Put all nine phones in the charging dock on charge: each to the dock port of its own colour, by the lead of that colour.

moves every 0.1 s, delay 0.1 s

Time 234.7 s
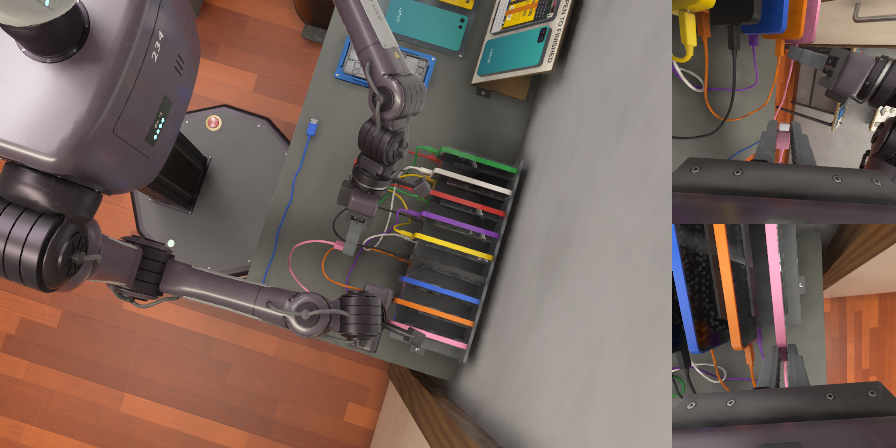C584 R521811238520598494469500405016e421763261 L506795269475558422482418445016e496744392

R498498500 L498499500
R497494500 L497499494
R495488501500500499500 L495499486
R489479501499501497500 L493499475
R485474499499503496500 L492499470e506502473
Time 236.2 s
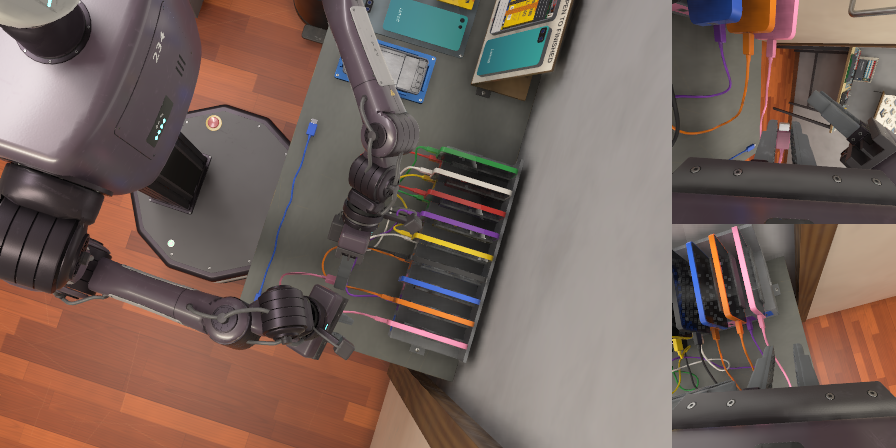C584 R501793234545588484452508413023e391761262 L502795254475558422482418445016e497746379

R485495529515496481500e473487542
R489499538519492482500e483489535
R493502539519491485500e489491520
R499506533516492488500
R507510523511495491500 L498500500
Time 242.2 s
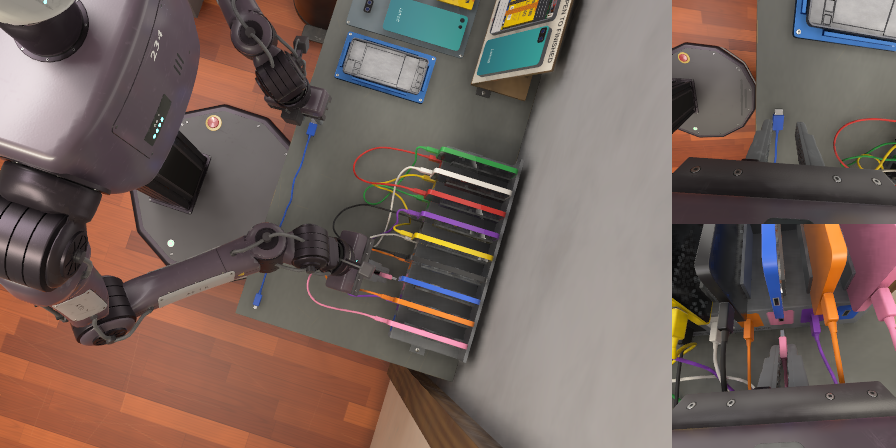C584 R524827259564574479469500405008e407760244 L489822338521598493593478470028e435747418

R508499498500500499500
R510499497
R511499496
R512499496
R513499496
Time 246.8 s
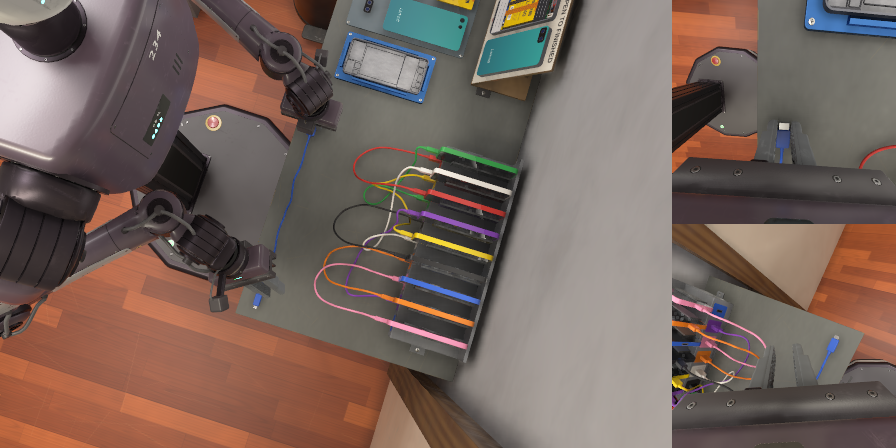C584 R470809251544581462410541484021e370747247 L489832338500600500595500468016e424756396

R474507495513521501500e485489505 L505487496491504486500
R481516497511516507500e495499508 L508488495488506481500
R488525499510510512500e508509511 L508491493486507478500
R496525499507505512500 L509491493485507477500
R499519500504502510500 L509490493485507476500
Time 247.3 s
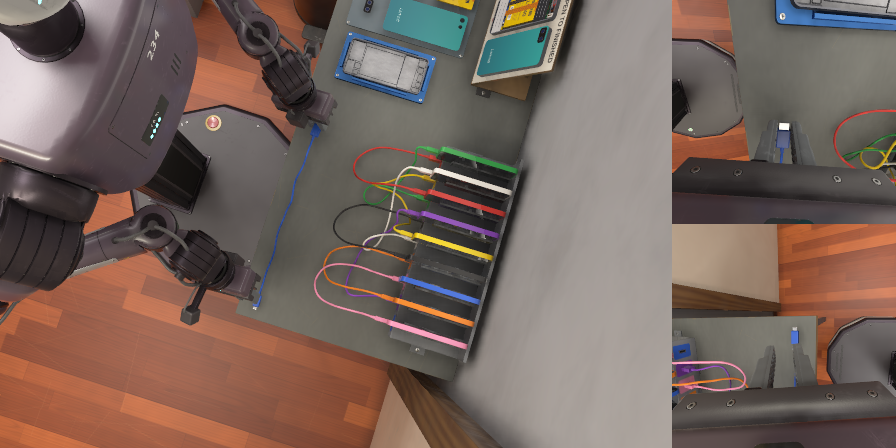C584 R459816249525592470409533525021e365745251 L493826335527594481587468463016e428747415

R500510500502500506500 L508489493485507476500
L508488493485507476500
L507487492486507476500
L506487493486507476500
L506487493485508476500
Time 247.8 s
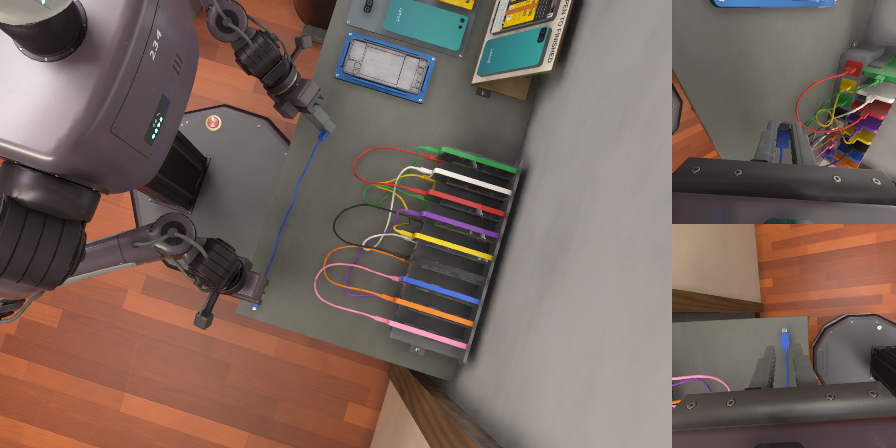C584 R459821249515595474406522527021e369748253 L498820331559565452558424469016e429739425

L505487493485508476500e505505497
L505487493485507477500
L505487494486506479500
L502489496490505484500
L500493497494504490500
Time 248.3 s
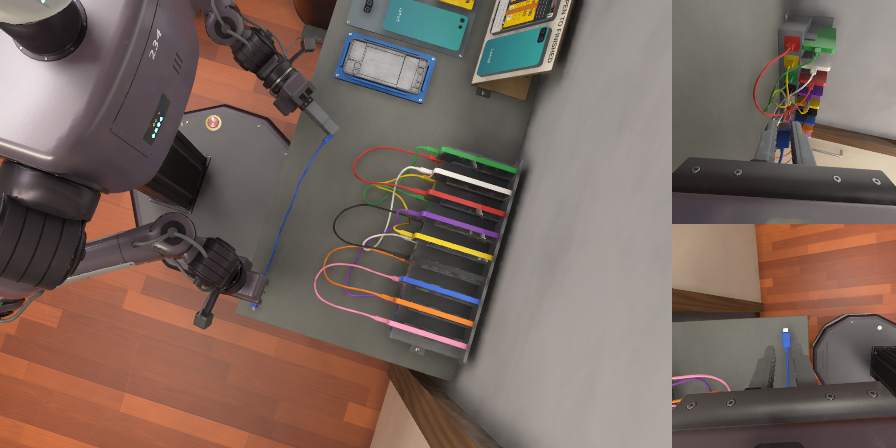C584 R459821249515595474406523527021e369748253 L501814328570519431516402488016e431742422

L500496499497502495500
hold
hold
hold
hold
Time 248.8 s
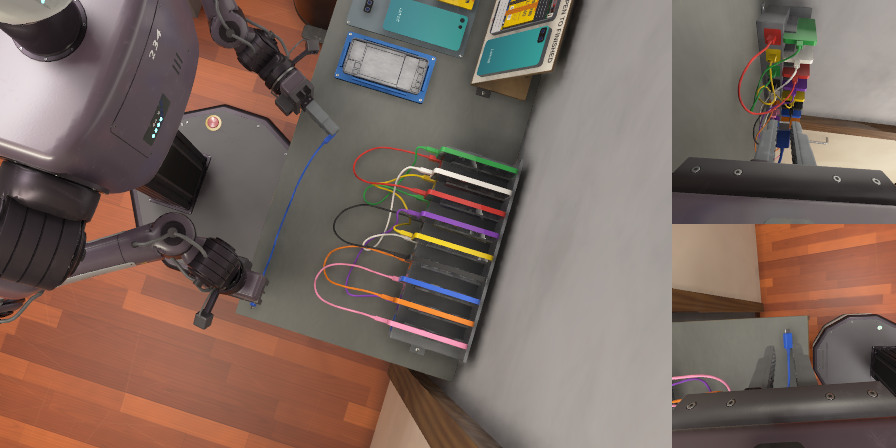C584 R459821249515595474406523527021e369748253 L501812327568509428506400493016e431744421

hold
R500500500 L500500500
hold
L500500500
hold
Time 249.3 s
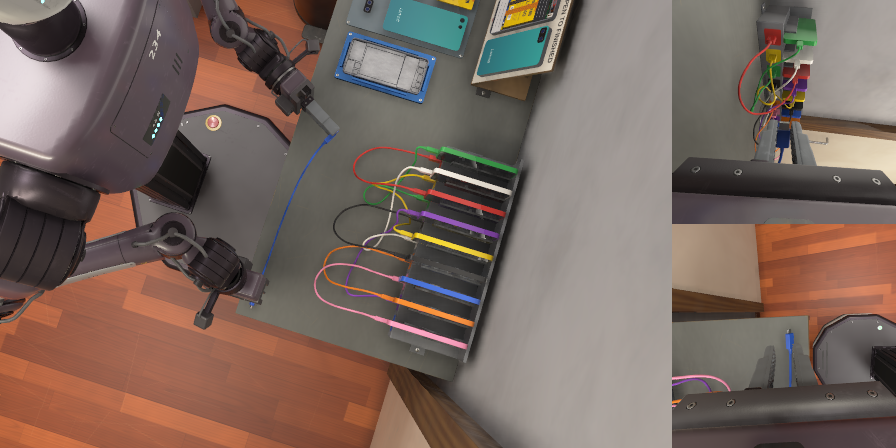C584 R459822249515595474406523527021e369749253 L501812327568509428506400493016e431744421

hold
hold
hold
hold
hold
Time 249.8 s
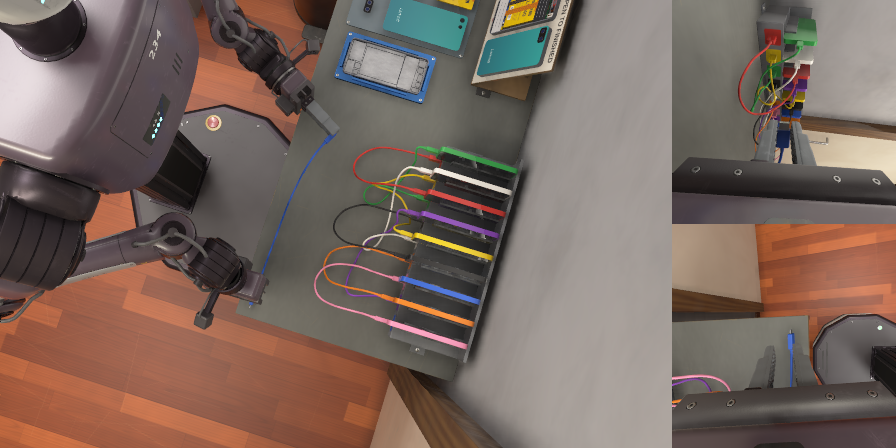C584 R459822249515595474406523527021e369749253 L501812327568509428506400493016e431744420

hold
hold
hold
R499504500501500503500
R498508500502501507500
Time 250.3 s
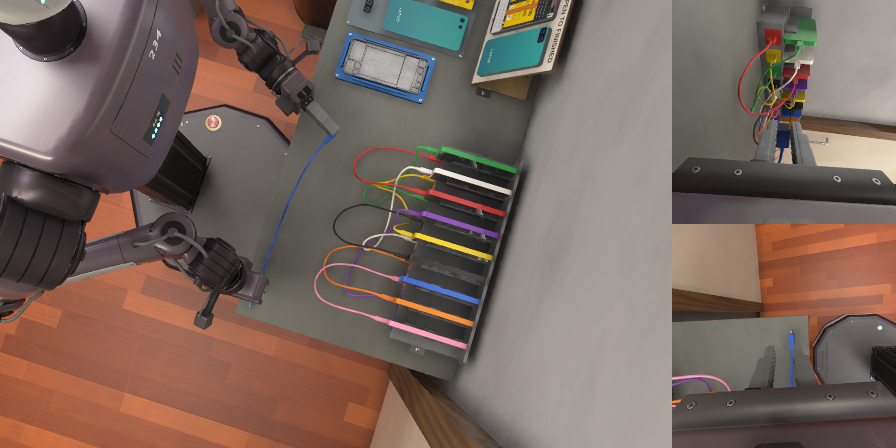C584 R459822249515595474406523527021e369749253 L501812327568509428506400493016e431744420

R498513499503502512500
R499518499504502514500
R499519499504501511500
R499516500502501506500
R498511501
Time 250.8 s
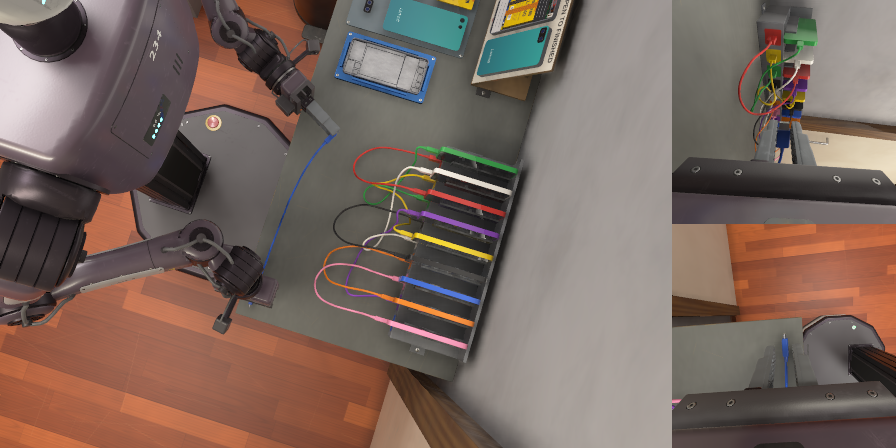C584 R458830248496598479405502530021e379755253 L501812327568509428506400493016e431744420

R499506500500500500500
R499502500
hold
R499500500500500500479
hold
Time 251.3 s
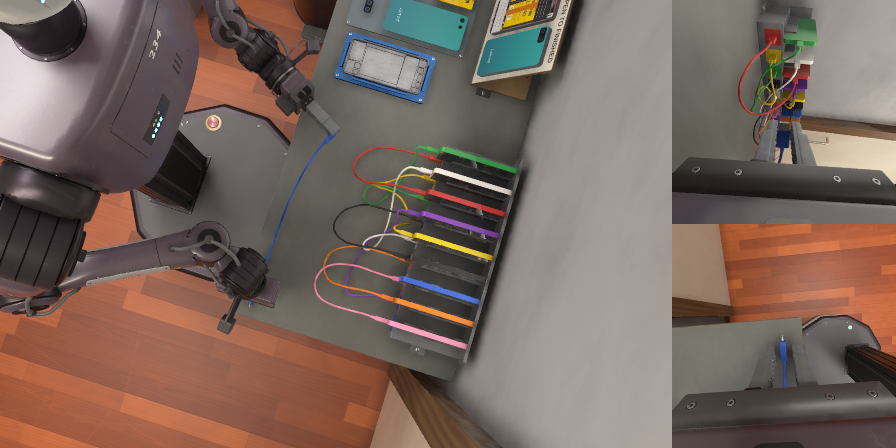C584 R458833248494598480405500531021e380756256 L501812327568509428506400493016e431744420

hold
hold
hold
hold
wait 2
R500493501 L501498495501503500500
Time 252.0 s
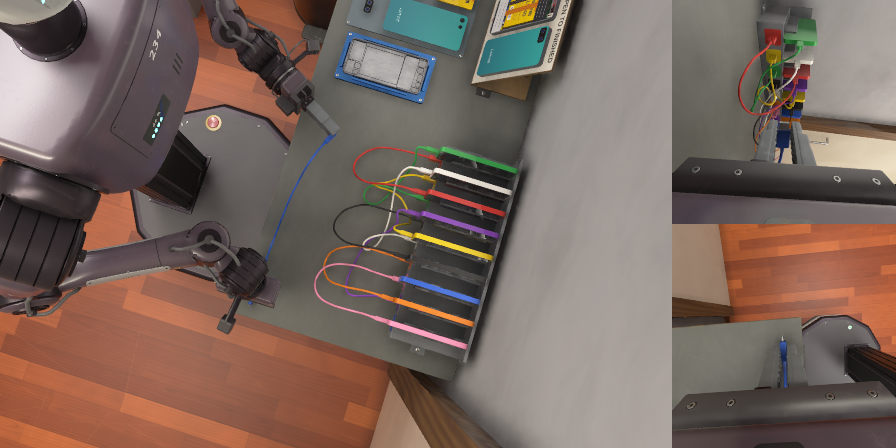C584 R458833248494598480405500531007e380756256 L501812327568509428506400493016e431744420

R500485502500498500500 L503495488504508501500
R500473505500492500500 L507491480507515502500
R498462508500485500500 L508488473510520503500
R498455510500479499500 L509486469512524503500
R501455512500475498500 L508486468513525503500
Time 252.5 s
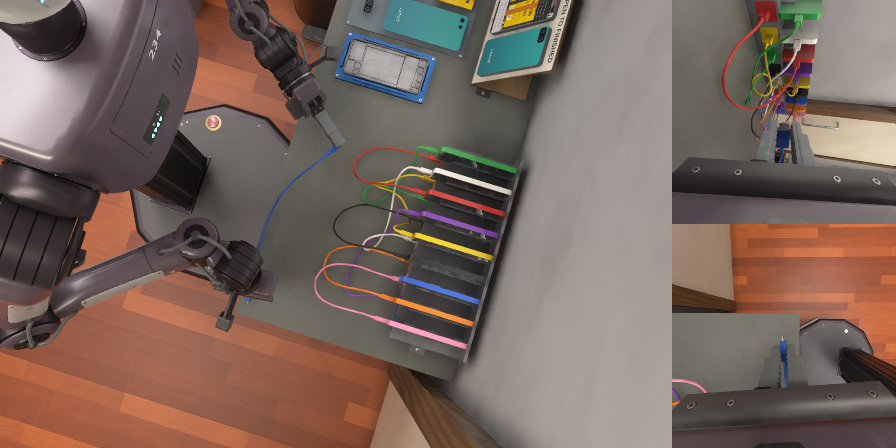C584 R458821251497598479402501519007e381752240 L504808319552518417506402482016e443742426

R513464511498474494500 L508486470513525503500
R526475508497475489500 L508486471513525503500
R537484507496476485500 L509486471513525503500
R542489506496477483500 L509485472512525503500
R544490506496477482500 L508485473512524503500
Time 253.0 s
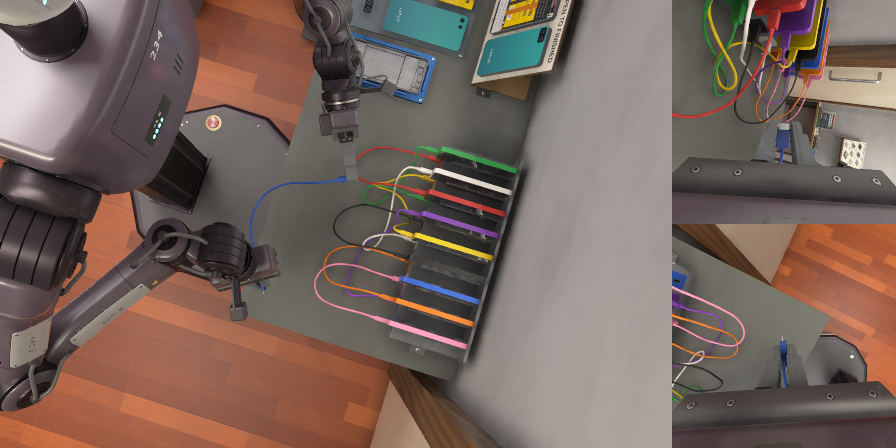C584 R469804255522595478405515471007e384743223 L509801301509542409496409458016e469740424

R543491507496477484500e481508528 L507486476511522503500
R542493506496477491500 L506488482509517502500
R540496506496477499500 L504492488506511502500
R537500506495477507500 L501496495503506501500
R535503506494477514500
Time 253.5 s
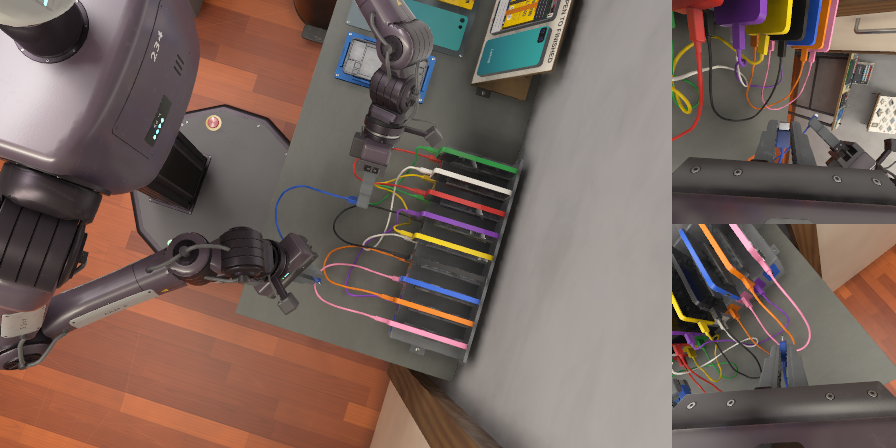C584 R493801258548587487432528433007e380751239 L513795290476557421483418446016e491740407

R535504506494478516500
R535504506494478516500
R531507504495480514500
R527511502496485511500
R520516499497491507500
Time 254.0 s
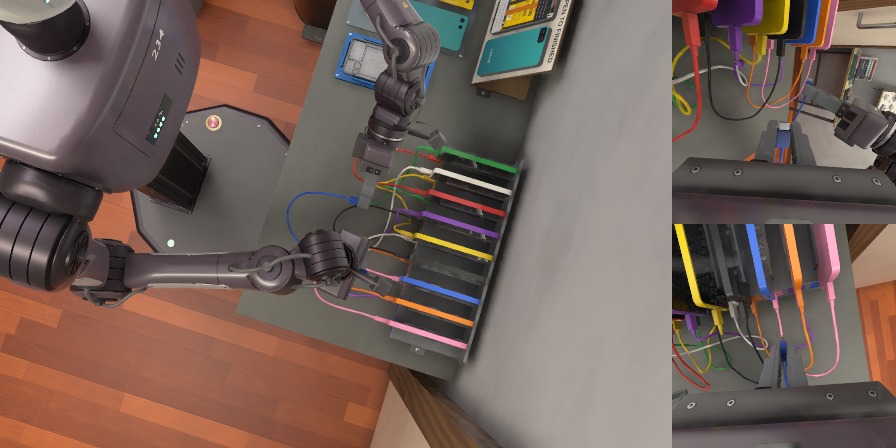C584 R513804261526596494462505408007e409764261 L513795290474557422482418446016e492740406

R515517496
R510513496
R507506497
R503502498500500500500
hold
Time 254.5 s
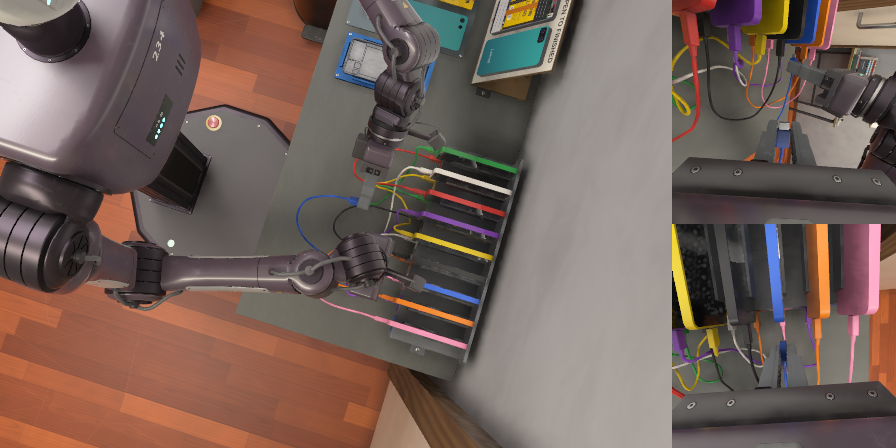C584 R522811260520598493469500405007e420763259 L513795290475557422482418446016e492740406

hold
hold
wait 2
R498499500 L498499499
hold
L498500500
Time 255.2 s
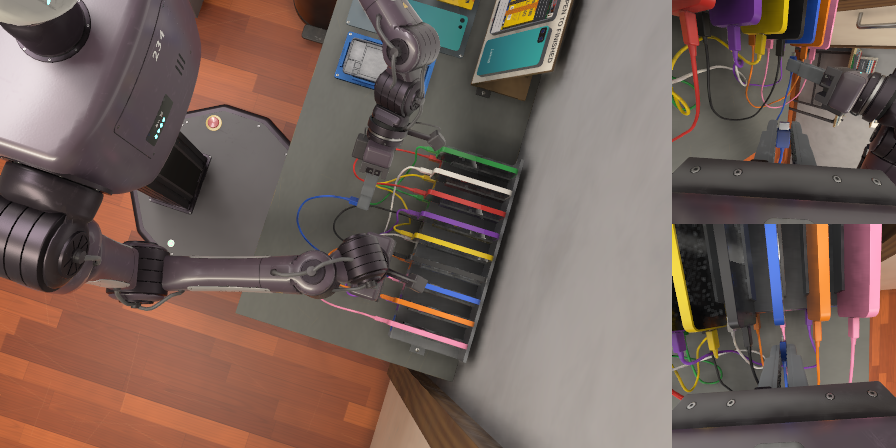C584 R522811260520598493469500405007e421763259 L513795290474557422482418446016e492740406

L498500500
hold
R499499499
R501499499
R504499498
R508499497
R511499497
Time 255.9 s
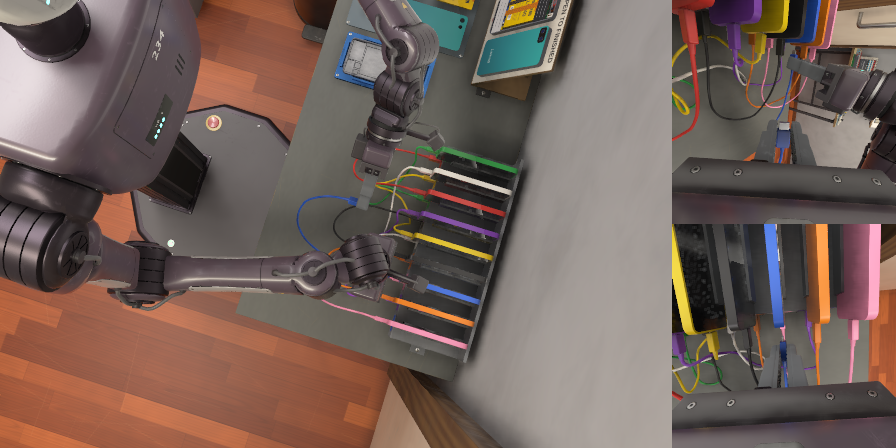C584 R523811259520598493469500405007e422763259 L513795290475557422482418446016e492740406

R512499496
R513499495
R515498495
R517498494
R517499494
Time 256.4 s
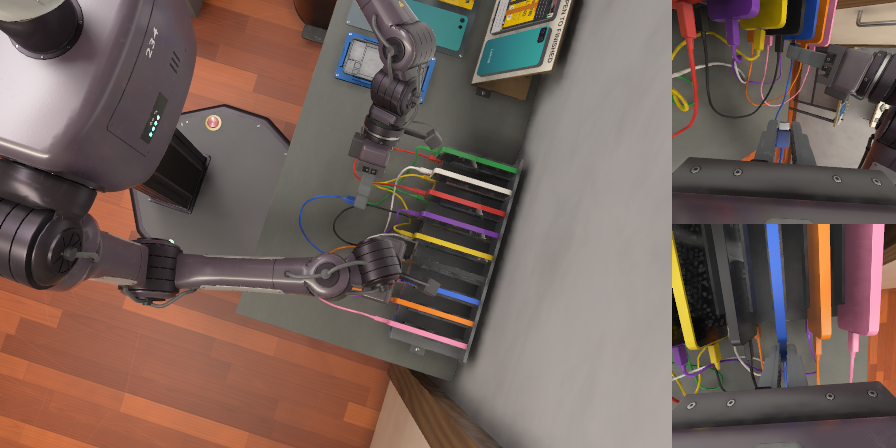C584 R526811258517598494469499405007e428762260 L511794290475557422482418446016e492740406

hold
hold
hold
R508498497
R504498498500500496500
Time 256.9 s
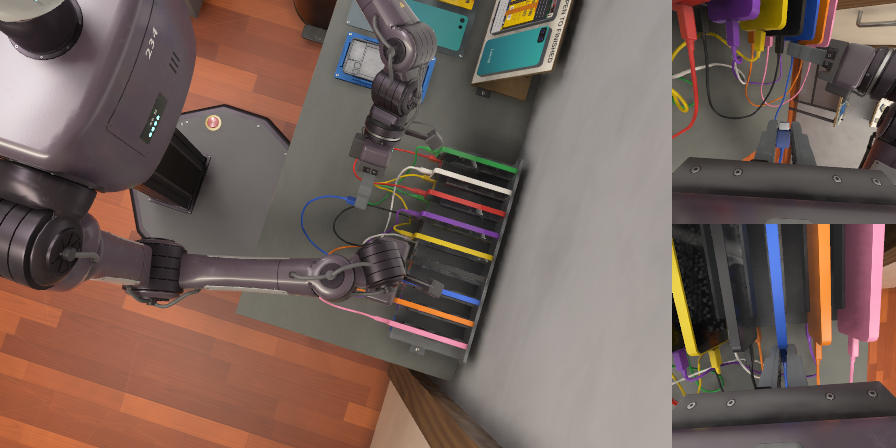C584 R527811258517598494469499405007e429762260 L512794290475557422482418446016e492740406

R502498499
R500498499
hold
hold
R500498500500500498510
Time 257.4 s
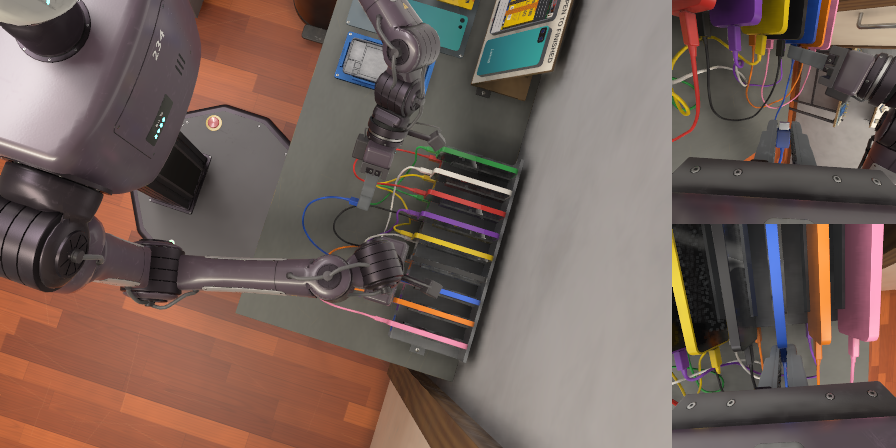C584 R527811258519598494469500405007e427762260 L513795290474557422482418446016e492740406

hold
R500498499
hold
hold
hold
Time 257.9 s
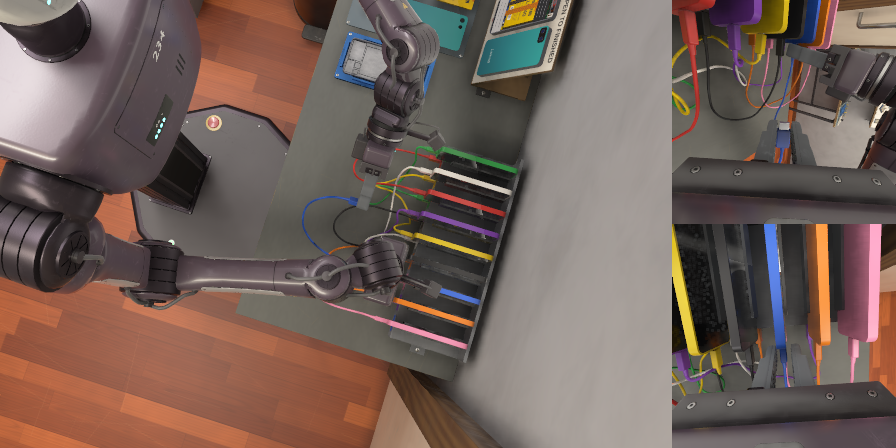C584 R527811258520598494469501405017e426762259 L513795290475557422482418446016e492740406

R498499500
R498495500
R496489500
R491481499499501499500
R485474496499503497506
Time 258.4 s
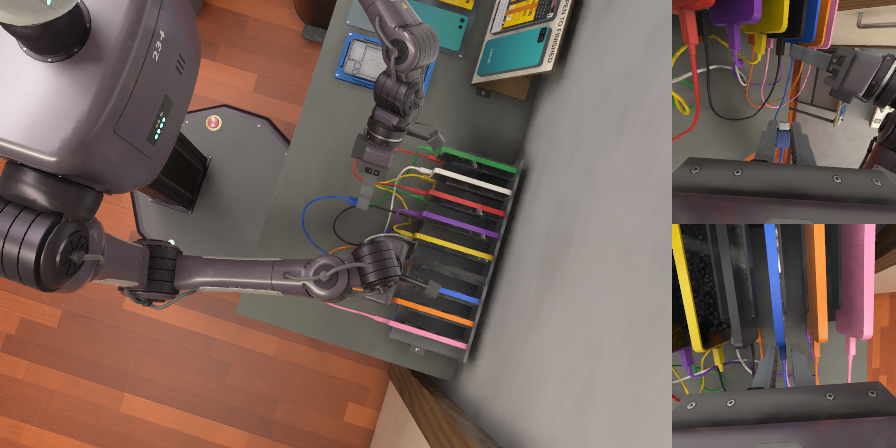C584 R527809258520598494469501405017e426762260 L513795290474557422482418446016e492740406

R476474488498506492500
R467477480497509487500 L498499498
R461479475497512485500 L495499489
R459482473498512483500 L492499478e506505485
R462485478500510483500 L489499462e508509473
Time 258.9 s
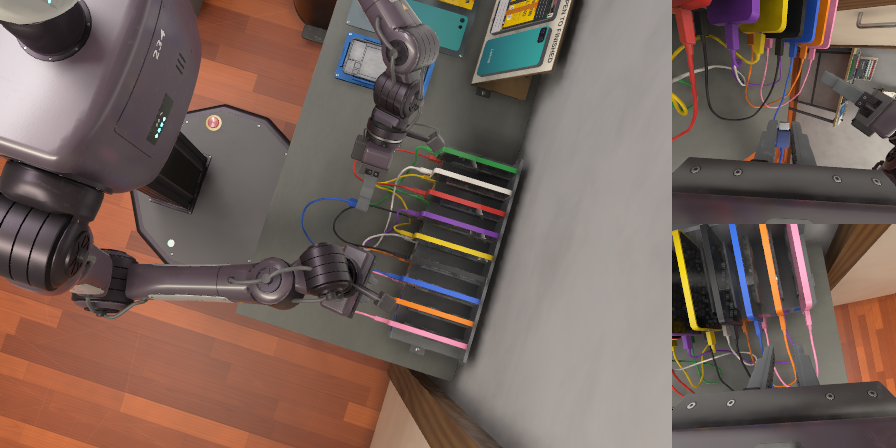C584 R512795250536592486457503410023e404762254 L512795288474557422482418446016e492741405

R467488487504506483500e440475485 L486499449e507512461
R476492501510500483500 L484500444e506512456
R482496512515495483500 L485499447
R484499519517493484500 L488499461
R486501523518491485500 L492499475
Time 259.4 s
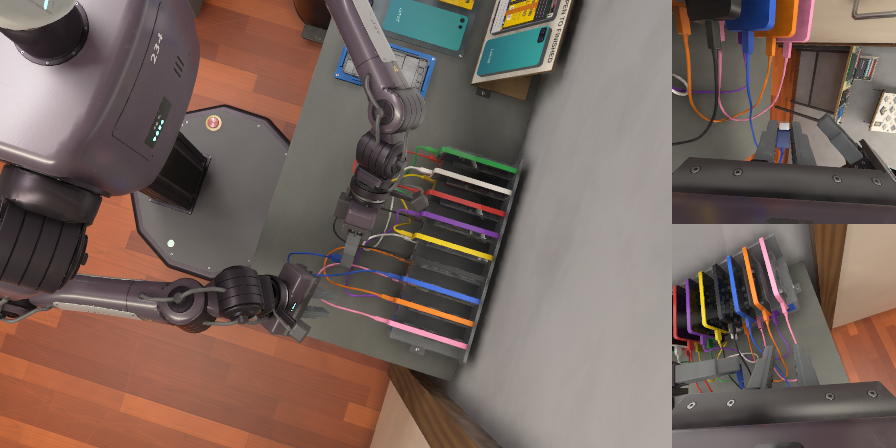C584 R496790246563577494456530416023e373752259 L504795261474557422482418446016e495746385

R493504521516492487500 L496499488
R502508516512494491500
R511511512506497495500
R515512509
R511509506500499499500
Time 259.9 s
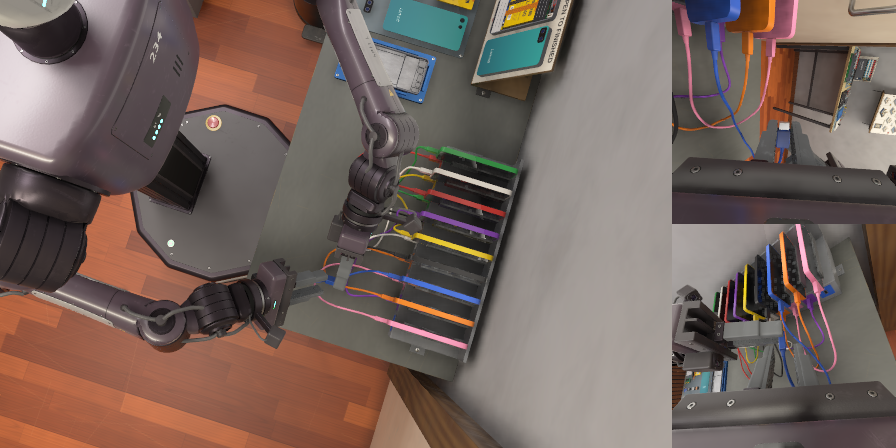C584 R495793255577561520474557422023e369750265 L502795254475557422482418446016e495747378

R506504503500499500477
R501501501500500500500 L498499501
hold
hold
hold
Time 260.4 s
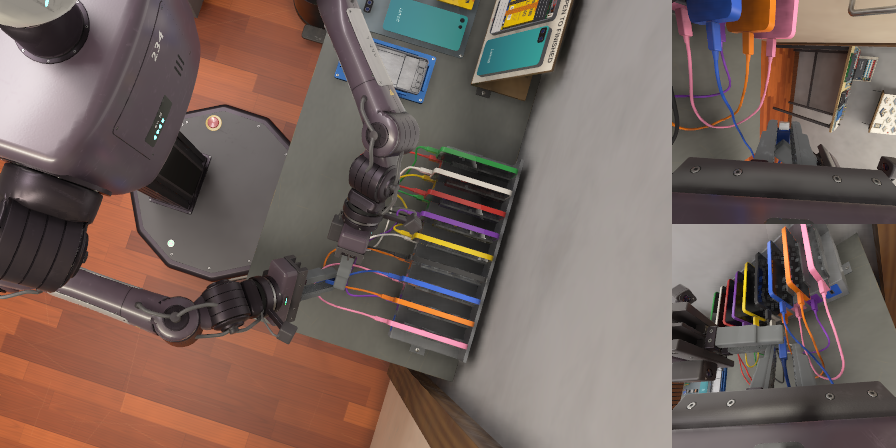C584 R499796257577561520475558422012e372752265 L502795254475557422482418446016e495747379

hold
hold
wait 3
R500499501 L500499503
hold
hold
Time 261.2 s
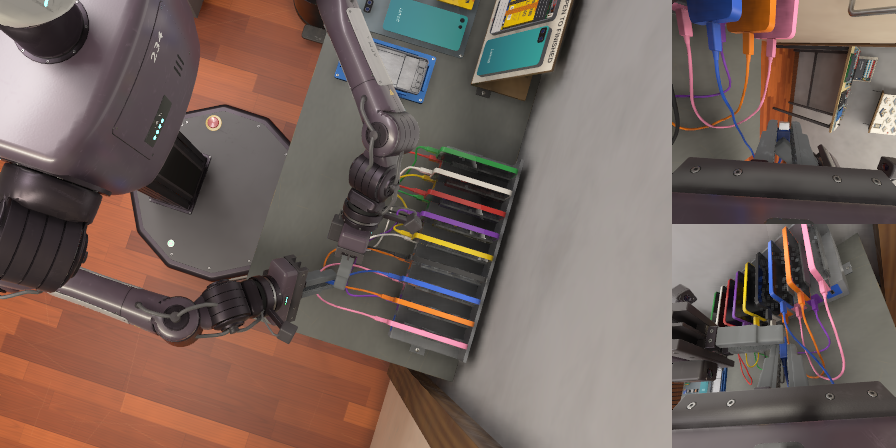C584 R499796257577561520475558422008e372752265 L503795255475557422482418446016e495747379

hold
L499499502500500500512
hold
hold
R499500500
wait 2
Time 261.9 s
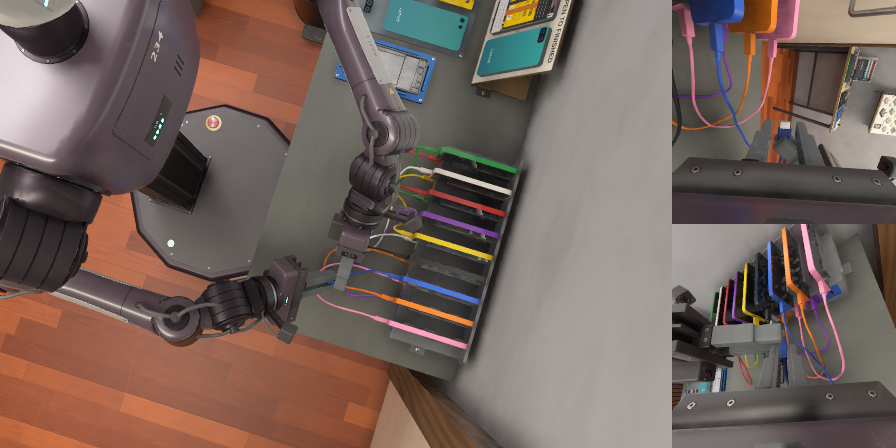C584 R499796257577561520475558422008e372752265 L503795255475557422482418445028e495747379

L500498503
L501494507
R500500499498500502500 L503490515501500498500
R502502495495499505500 L505487524503499495500
R505505490490499510500 L506489529507499490500
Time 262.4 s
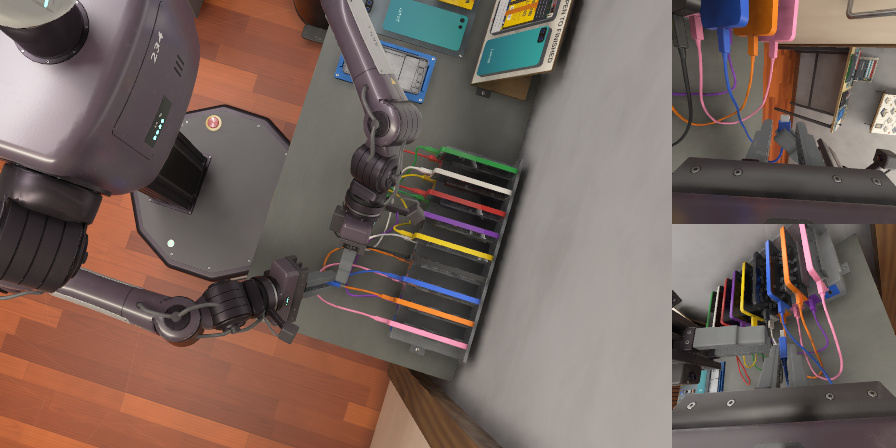C584 R499797256575563519474555421008e373752265 L504792259476559423481419444028e495747382

R508508484485498516500 L506495529512498484500
R512509477481498517500 L505500528515497480500
R514509473479499513500 L504502527516497478500
R516509473479499505500e515496458 L503503527517497477500e508491504
R518510474479498496500 L503502527517497477500
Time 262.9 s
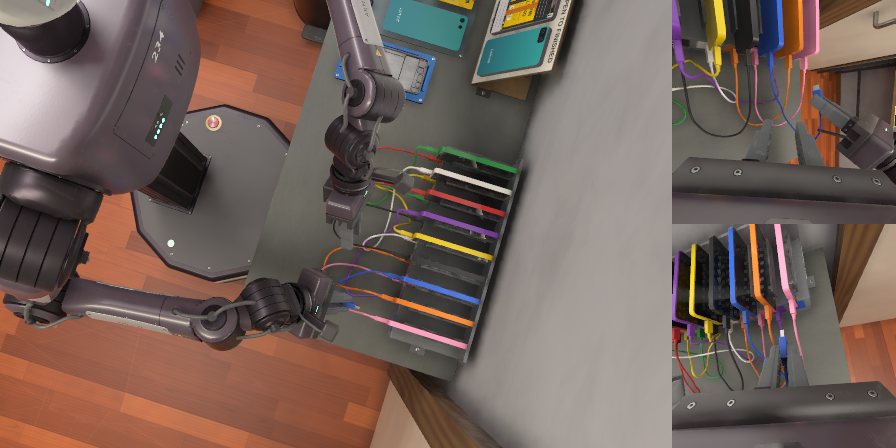C584 R506801245557582497466520408008e385757253 L507790275504580440460446426028e498742392

R515517476482498492500 L504500526516497477500
R510528483488499493500 L504500528516497477500
R507535493494500496500 L504500532515496478500e504497499
R506537501497500498500 L504499538510495479500e511483513
R506532506 L503498540505495482500e520466521
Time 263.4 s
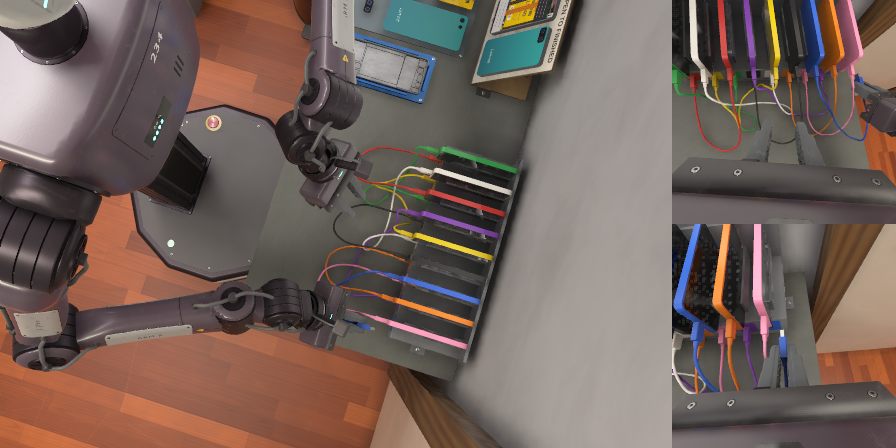C584 R513816235563575480469500405008e390754236 L510791291543583465451489413028e500739392

R505521508 L502499537501495488500
R505512508 L501499531499496492500
R505509506 L500500528498497493500
R505507505 L499500526498497493500
R505505502 L501500525499497494500
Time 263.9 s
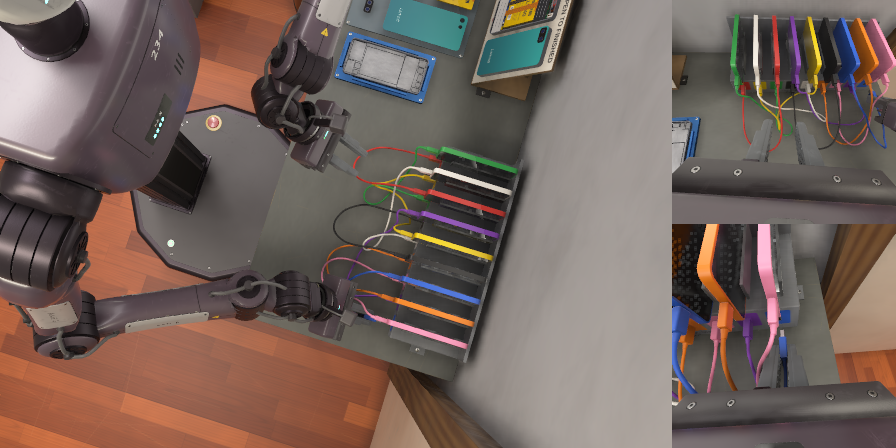C584 R516826238564574479469500405008e395757239 L511790309563572469457498410028e515714396

R504502501 L500500518500498496500
L500500509
hold
hold
hold
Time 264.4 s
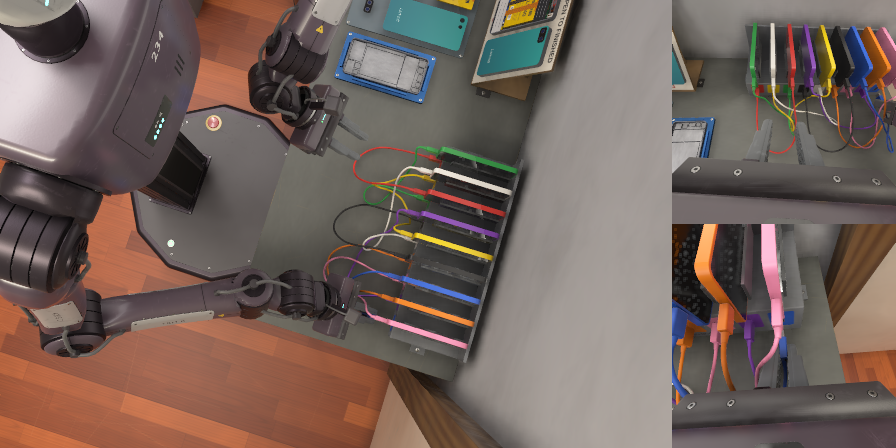C584 R518827239564574479469500405008e397758240 L512790315567568470459500409028e521701389

hold
hold
L499500500
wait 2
R502499499 L499500500
R504499499
R507499498
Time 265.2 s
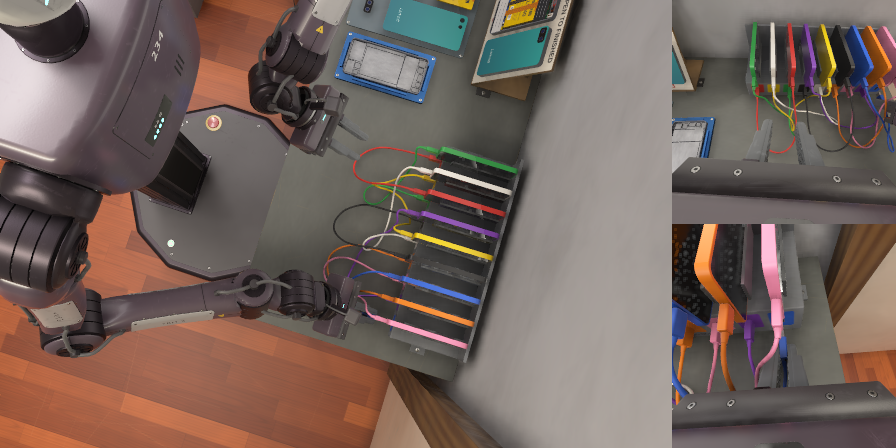C584 R518827239564574479469500405008e398758240 L512790315567568470459500409028e521702389

R510499497
R511499496
R511499496501500501500
R513498496
R519499494
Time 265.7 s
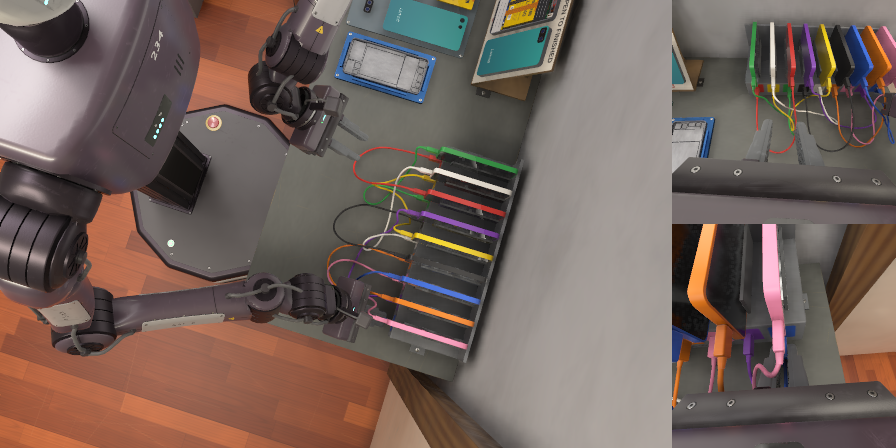C584 R522827237563575480469500405008e402759241 L511790315567568470459500409028e521702389

R520499493
R517498494
R516498494
hold
hold
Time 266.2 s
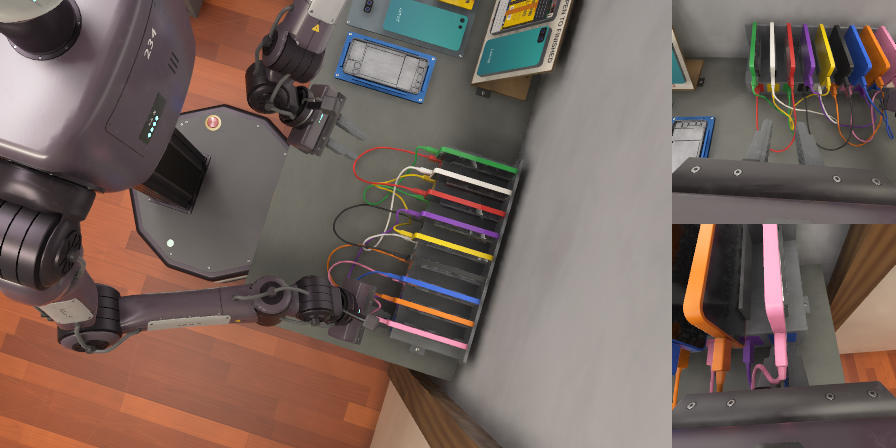C584 R524827237562576480469500405008e405759241 L511790315567568470459500409028e520702389

R515498494
R510498496
R504498498
R500498500
R498498501
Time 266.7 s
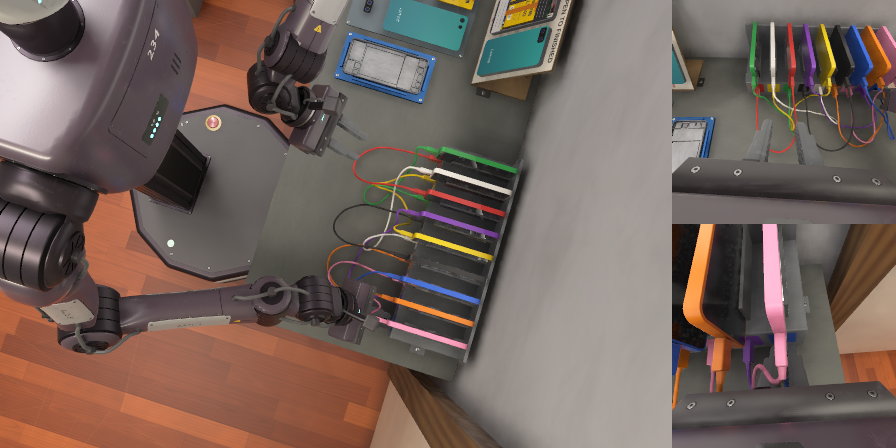C584 R524827237562576480469500405008e404759241 L512790315567568470459500409028e520702389

hold
hold
hold
R498498501
R497497501
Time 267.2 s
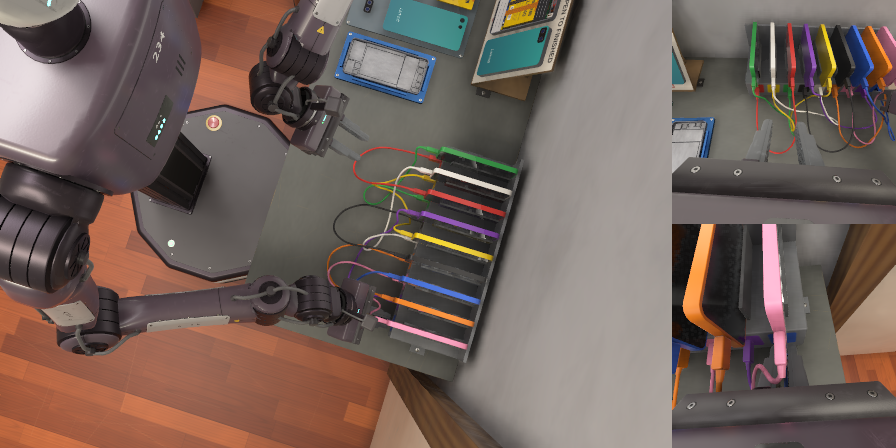C584 R524827237563575480469500405008e403759241 L512790315567568470459500409028e521702389

R496497501
hold
hold
R496497501499500499510
R496497501499500499509
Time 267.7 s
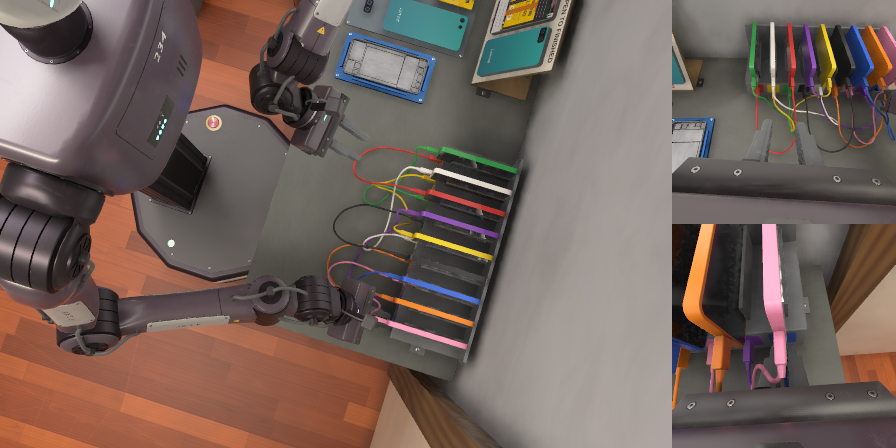C584 R524827237563575480469500405008e403759241 L512790315567569470459500409028e521702389

hold
hold
hold
hold
R498498501
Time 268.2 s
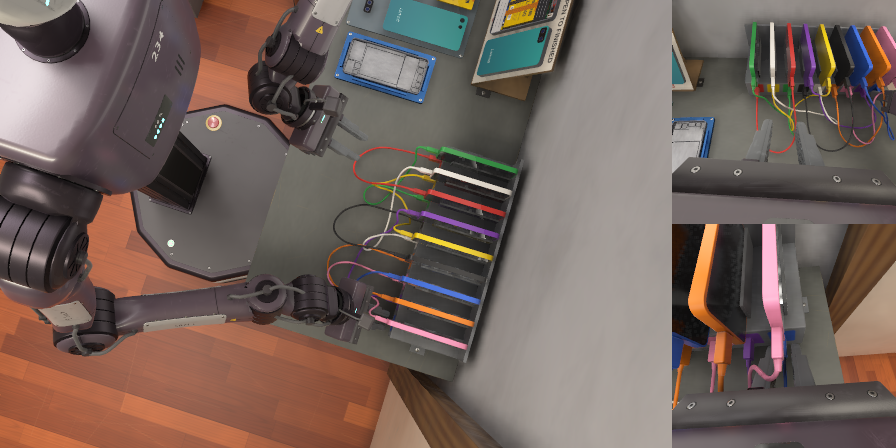C584 R523826237564574480469500405017e402759241 L511790315567568470459500409028e521702389

R496494502
R488486503
R480476506
R473468509e474490490
R469463512e473487488
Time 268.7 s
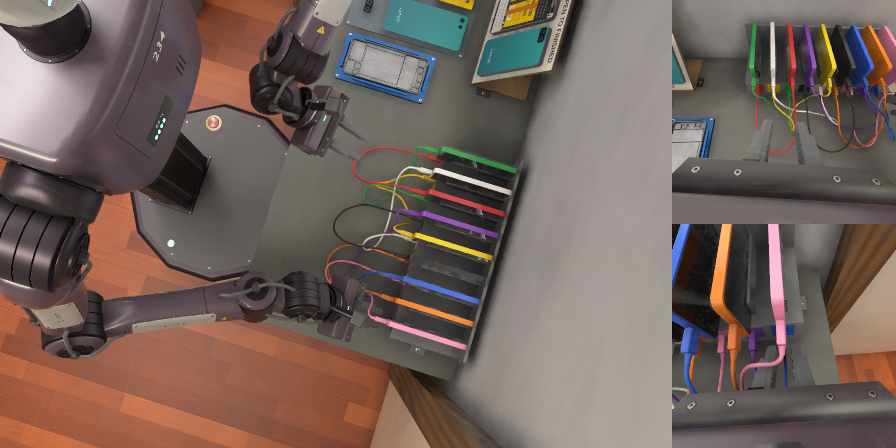C584 R518820238563575479469500405017e396757239 L512790315567568470459500409028e521702389

R470463517500501501511
R475465523500502502500
R480467530499502502500
R484470536498500501500
R484475540499497498500
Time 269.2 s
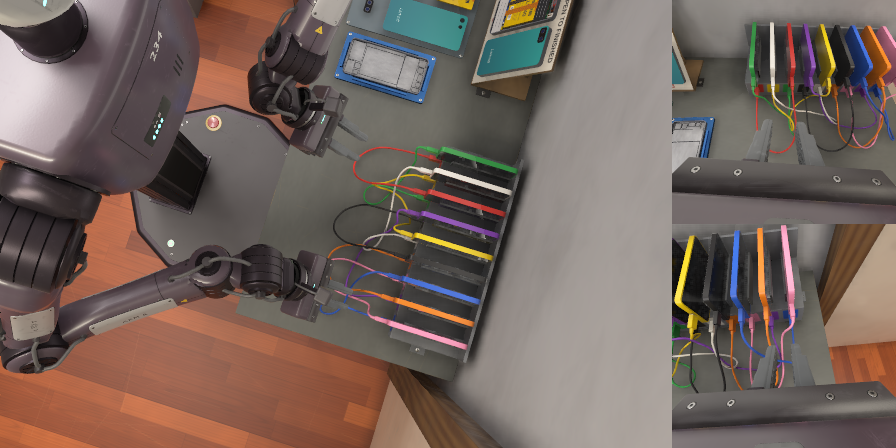C584 R504801250562576478468499405017e386751234 L512790315567568470459500409028e521702389

R484480541499493494500
R487485536499492492500
R490490525499494493500
R494494515500496496500
R498497507
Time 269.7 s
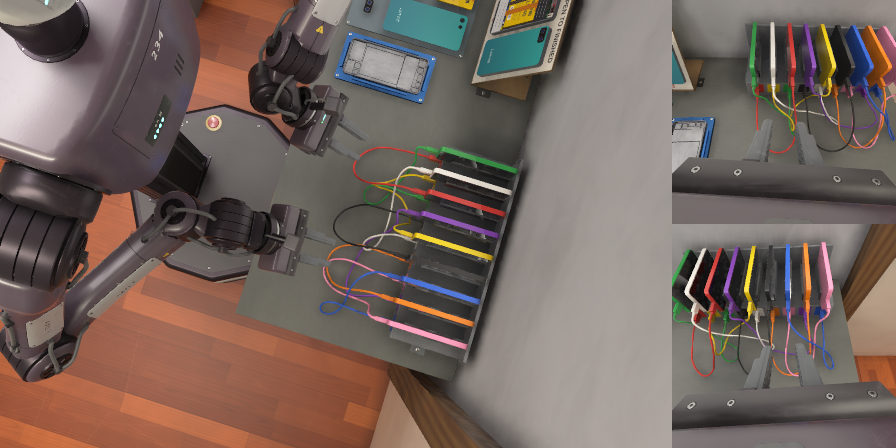C584 R497791269570569484478500403028e387751233 L512790315567568470459500409028e521702389

hold
R500500500
hold
R502500502501499501489
R509500505503497503500
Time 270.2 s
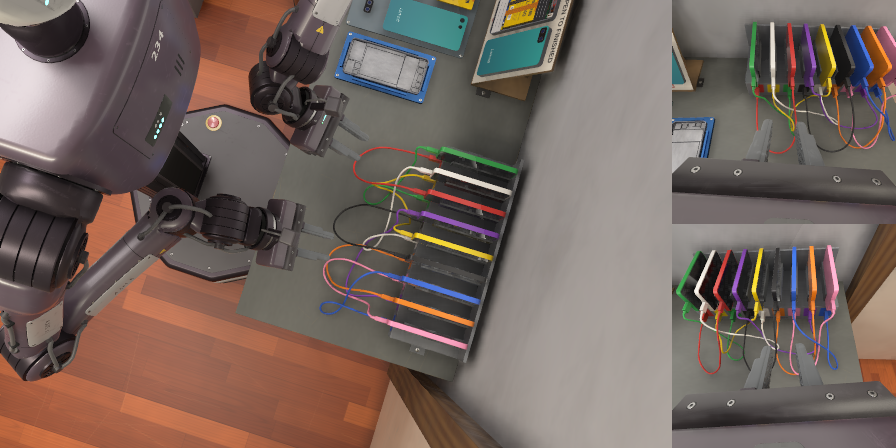C584 R497790270571568485479500402028e387751233 L512790315567568470459500409028e521702389

R518501507506496506500
R524501510508496509500e507512520
R527501511508495511500e503523551
R529508511506498512500e519526559
R534514511503502514500e546522545
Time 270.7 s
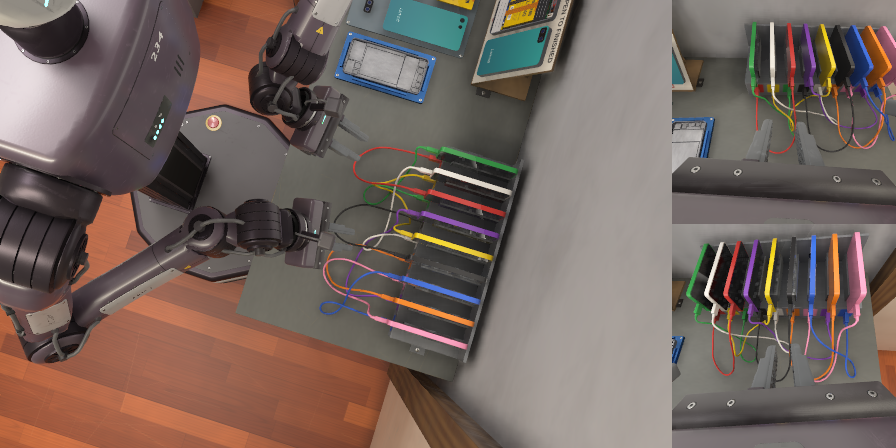C584 R508791274562578498485509402017e391757242 L512790314567568470459500409028e520702389

R539518512500506514500e565513519
R538522509496509513500
R530524504495509509500
R520523500496506505500
R511520499498503503500
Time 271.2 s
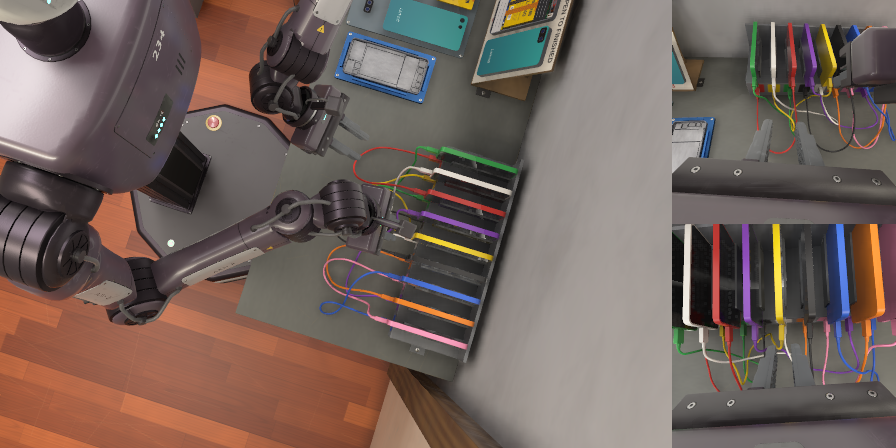C584 R528802279541591490472502404017e421762252 L512790315567569470459500409028e520702389

R506516499
R504512499
R502507499500500499483
R501503499
hold
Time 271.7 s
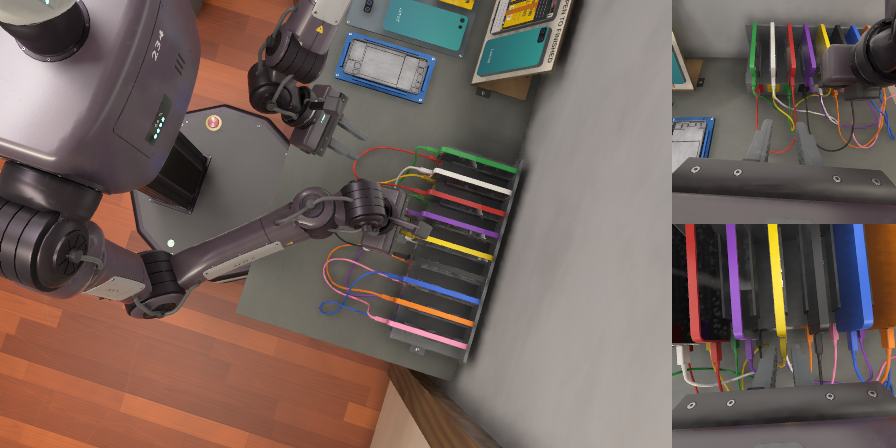C584 R532811278539591487469500405017e426762254 L512790315567568470459500409028e521702389

R499499499
hold
hold
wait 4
R500500499
hold
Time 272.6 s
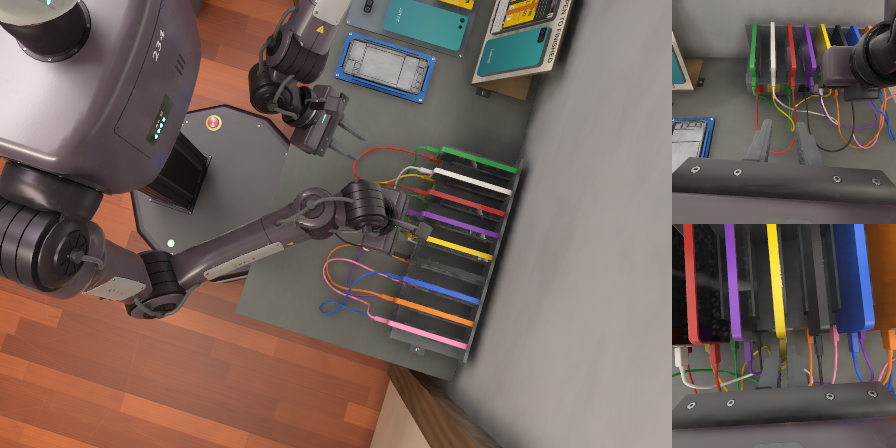C584 R533811278539591487469500405007e426762254 L512790315567568470459500409028e521702389

hold
hold
R506499497502500506500
R510498496503500510500
R513499495502500506500 L500500500
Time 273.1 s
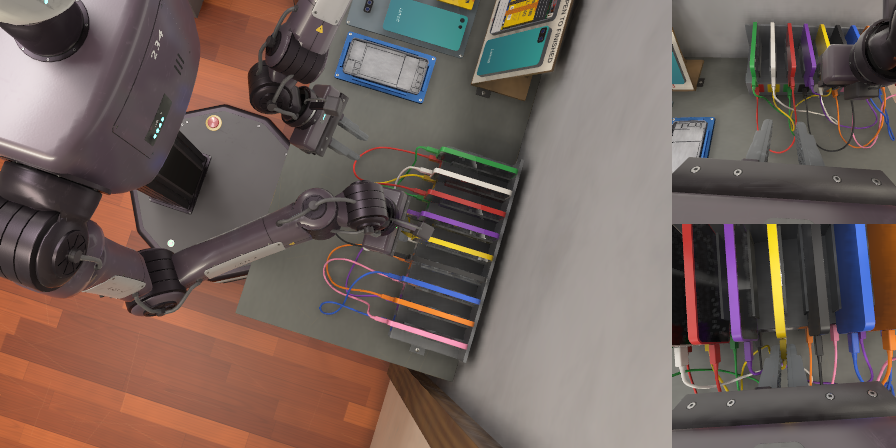C584 R533811278535593489469500405007e428762257 L511790315567568470459500409028e521702389

R515500494
hold
hold
hold
R514499494
